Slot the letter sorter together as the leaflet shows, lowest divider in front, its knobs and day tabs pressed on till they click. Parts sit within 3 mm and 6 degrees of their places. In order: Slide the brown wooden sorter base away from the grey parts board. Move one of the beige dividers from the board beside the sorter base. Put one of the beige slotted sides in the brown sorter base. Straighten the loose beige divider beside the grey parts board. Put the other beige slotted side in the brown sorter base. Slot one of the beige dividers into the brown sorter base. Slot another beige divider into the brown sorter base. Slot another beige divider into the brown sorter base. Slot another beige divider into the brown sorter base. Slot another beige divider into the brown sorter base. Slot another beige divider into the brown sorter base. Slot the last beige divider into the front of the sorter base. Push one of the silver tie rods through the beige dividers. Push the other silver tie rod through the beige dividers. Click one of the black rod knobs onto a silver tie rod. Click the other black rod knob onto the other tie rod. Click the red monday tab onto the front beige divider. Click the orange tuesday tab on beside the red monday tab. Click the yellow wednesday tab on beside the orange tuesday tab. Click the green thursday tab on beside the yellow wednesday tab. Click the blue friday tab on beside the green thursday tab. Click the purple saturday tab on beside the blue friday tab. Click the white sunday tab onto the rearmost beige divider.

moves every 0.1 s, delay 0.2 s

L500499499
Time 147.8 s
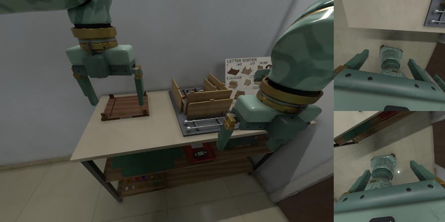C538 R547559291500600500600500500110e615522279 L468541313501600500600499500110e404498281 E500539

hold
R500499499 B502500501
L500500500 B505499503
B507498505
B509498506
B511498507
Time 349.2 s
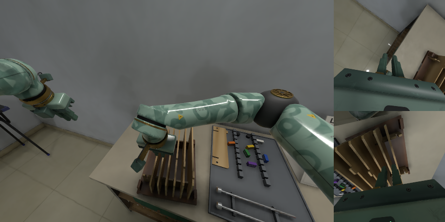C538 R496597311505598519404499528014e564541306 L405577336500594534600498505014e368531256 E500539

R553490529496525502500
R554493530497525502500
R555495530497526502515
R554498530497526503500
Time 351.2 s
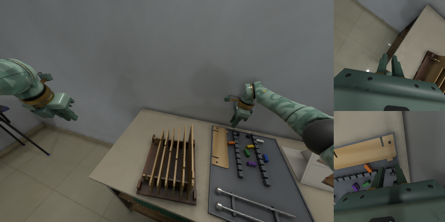C538 R595621367493600501532501595029e599554294 L405577336500594534600498506014e368531256 E500539

hold
hold
R500499500
hold
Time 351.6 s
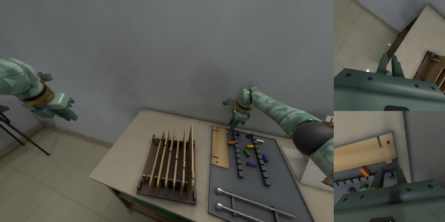C538 R595625367493600502533501595029e595557295 L405577336500594534600498505014e368531256 E500539

hold
R500504500
R500509499
R500514499500500499500
R499516499
R499514500
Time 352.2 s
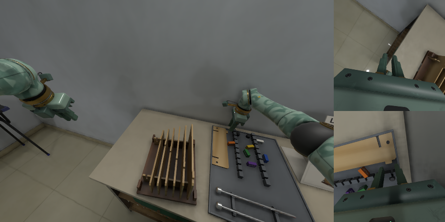C538 R595628367493600502532501595029e594558296 L405577336500594534600498505014e368531256 E500539

R500511499
R500506499
hold
hold
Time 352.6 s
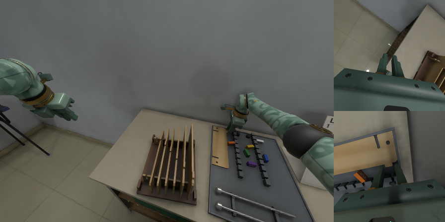C538 R595633367494600502532500595029e591561296 L405577336500594534600498505014e368531256 E500539

hold
R501500500
R501501500
R500503500
R500503500
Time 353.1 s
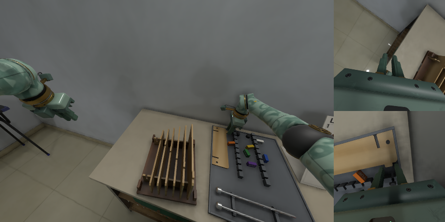C538 R595634367494600502532500595029e591561296 L405577336500594534600498505014e368531256 E500539

R500503500
R500503500
R500503499
R500503499
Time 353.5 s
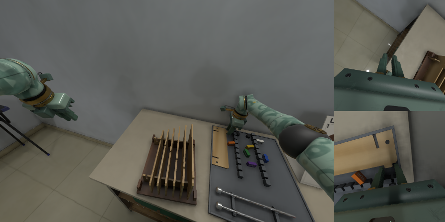C538 R595635367494600502532500595029e589562297 L405577336500594534600498506014e368531256 E500539

R500503499
R500504500
hold
R500499500
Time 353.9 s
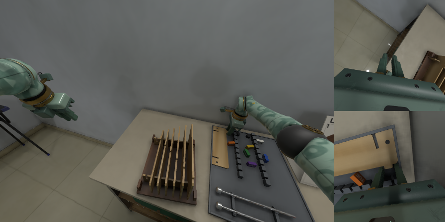C538 R595637367494600502532500595029e588562297 L405577336500594534600498506014e368531256 E500539

hold
hold
hold
hold
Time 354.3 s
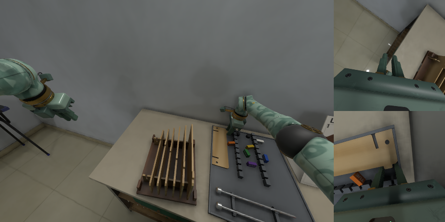C538 R595637367494600502532500595029e588562297 L405577336500594534600498505014e367531256 E500539

hold
R499500500500499499500
R498500500500499499471
hold
hold
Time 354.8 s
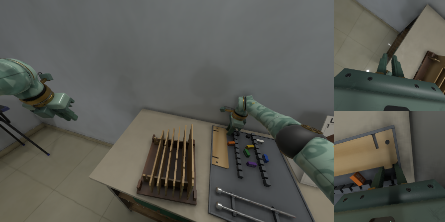C538 R595637367494600502532500595029e588562297 L405577336500594534600498505014e368531256 E500539

hold
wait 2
R499496499499500497500
R500493499498500493500
R500491499497500490500
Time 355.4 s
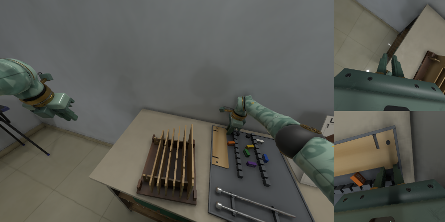C538 R594637367495600502531500595021e588562297 L405577336500594534600498505014e368531256 E500539

R499489499497500488500
R499489499496500487500
R499488499496500488500
R499488498496500488500
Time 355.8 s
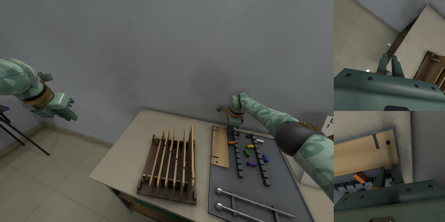C538 R594633367508600498531499595021e587560298 L405577336500594534600498506014e368531256 E500539

R499487498496500488500
R499485497496500490500
R499483496497499492500
R499481496498497495500
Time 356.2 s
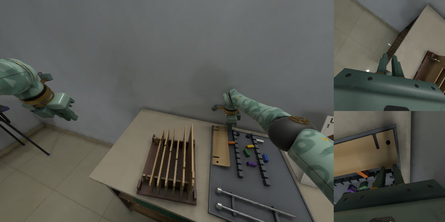C538 R594629367525596493531499595021e581557301 L405577336500594534600498506014e368531256 E500539

R499482496498495496500
R499481497499494497500
R498483497499493498500
R499484497499493499500
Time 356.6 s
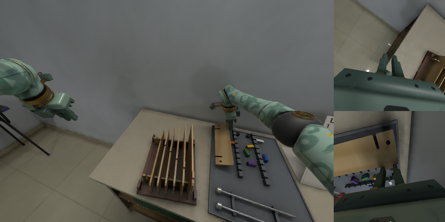C538 R593622366535593491527499596021e583553301 L405577336500594534600498505014e368531256 E500539

R499487497499494500500
R499492498500496500500
hold
hold
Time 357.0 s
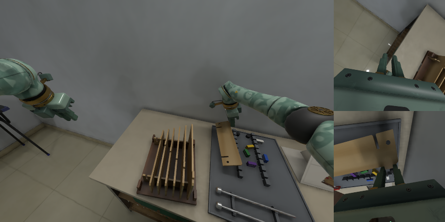C538 R593615365537593494517500598021e589549300 L405577336500594534600498505014e368531256 E500539

hold
hold
R497497502499495500500
R494495505499489500500
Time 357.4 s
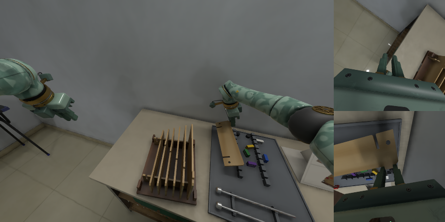C538 R593615365538592495516499599021e590549299 L405577336500594534600498506014e368531256 E500539

R490492509500481499500
R486490512500475499500
R483489512500471499500
R481489510500469499500
